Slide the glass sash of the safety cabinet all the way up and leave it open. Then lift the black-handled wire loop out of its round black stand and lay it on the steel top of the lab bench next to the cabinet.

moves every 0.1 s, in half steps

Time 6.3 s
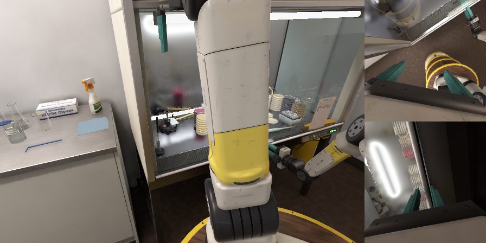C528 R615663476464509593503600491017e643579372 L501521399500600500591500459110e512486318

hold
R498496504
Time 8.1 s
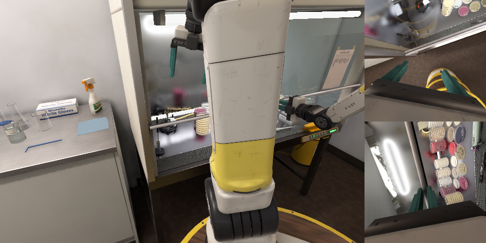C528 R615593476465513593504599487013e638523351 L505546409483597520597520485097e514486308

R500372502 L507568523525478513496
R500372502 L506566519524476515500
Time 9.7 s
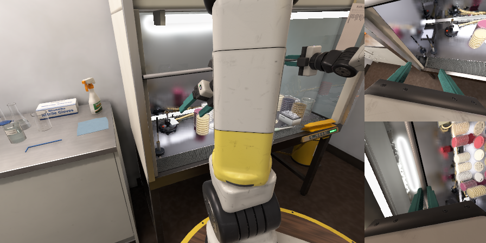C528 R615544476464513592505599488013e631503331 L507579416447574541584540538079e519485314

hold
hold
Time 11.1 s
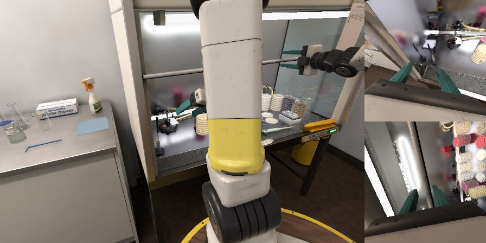C528 R615542476464511593504599490045e631503331 L501585427438562549577537551070e516486329

R498492504 L463534562533486512494
L465534560533486512500
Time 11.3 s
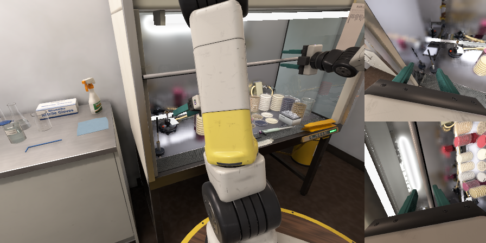C528 R615542476464511593504599490044e631503331 L497589434433553552573533560065e513489342

R498496502 L466532554533488514495
R503498492 L466530549535488514500e477556618
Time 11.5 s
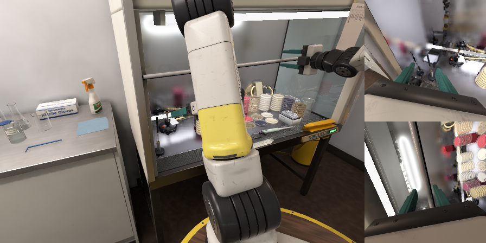C528 R615542476464510593503599490046e631503331 L493593441428542555568529567060e511494355

R506502479 L467532547535486510496e477564614
R517508460 L465536542535488508500
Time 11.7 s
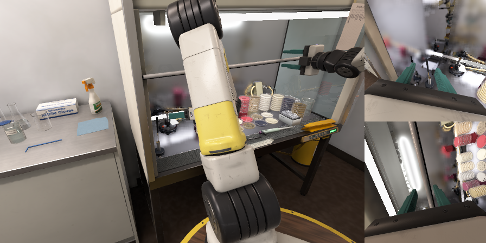C528 R616542473465510593503599490046e631502329 L489597446423533555563522574056e508501367

R522508446500500500507 L463540538535490508497
R526510432 L464544536536490506500
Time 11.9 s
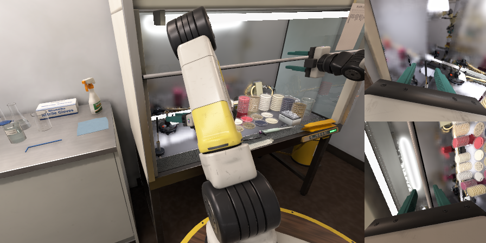C528 R619543467465510593503599490046e631500325 L485602451420523556560513579053e507509377

R528512427500500500512 L462548534536490504500
R526510432 L464548530534492504500
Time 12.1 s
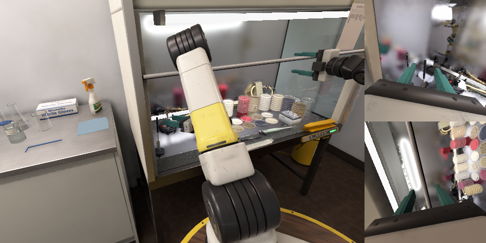C528 R622544459465510593503600491058e631497319 L481607455418514555556503583053e505518387

R520508444 L467544524530494501497
R515504459 L474534517522496500500
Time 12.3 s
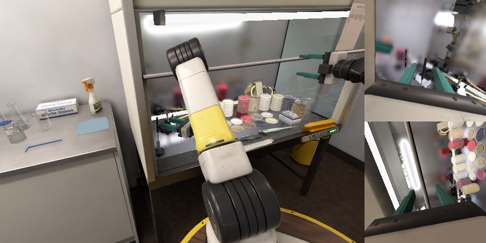C528 R624545454465510593503599491058e631496315 L477612457417508555554494584050e504526393

R509502473 L481524510516498500500
R506502485 L491512505
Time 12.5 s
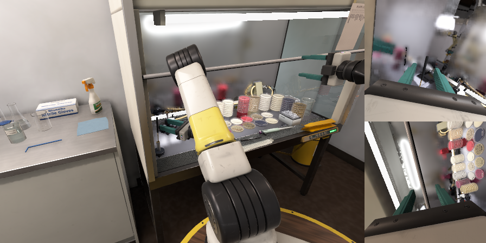C528 R624546452465510593503599490058e630495313 L476615459416506555554490584050e503531396

R503500492500500500503 L498504500502500500500
hold
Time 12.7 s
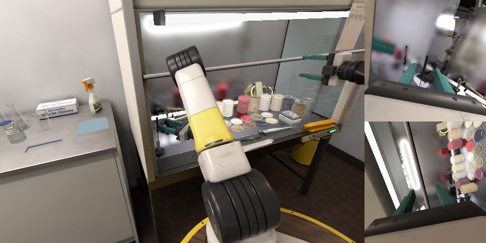C528 R625546451465510593503599490058e630495313 L476615459416505555554490584050e503532397

R500498498
hold
hold
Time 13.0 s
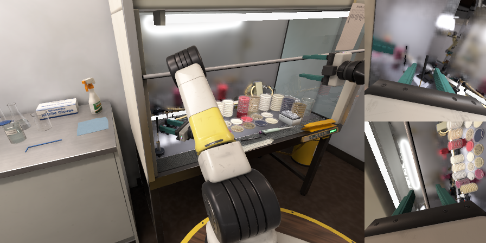C528 R625546451465510593503599490061e630495313 L476615459416505555554490584050e503532397

hold
L485498508500500500491
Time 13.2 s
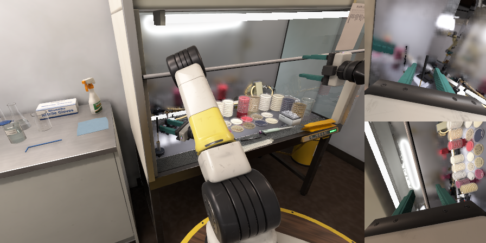C528 R625546451465510593503599490061e630495313 L475615459416505555554490584050e503532397

L470500519500500500481
L465500522
